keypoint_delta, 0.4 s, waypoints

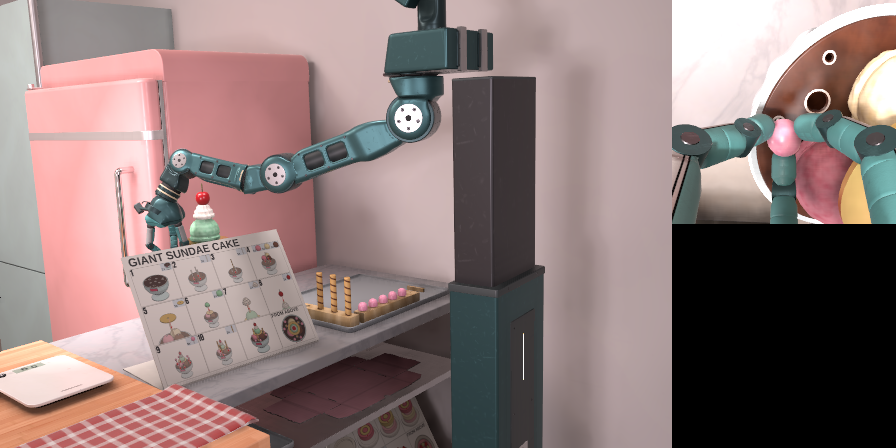R -437 356 1747, 3 98 18, 87 -11 47, 19, tips 0 -17 152, 15 9 152, -17 10 152. Base. Camera 563, -1 16 99, 100 4 0

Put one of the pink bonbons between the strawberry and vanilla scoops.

R500512500513498507487501493t500503499i494499498m507495497 B500500500
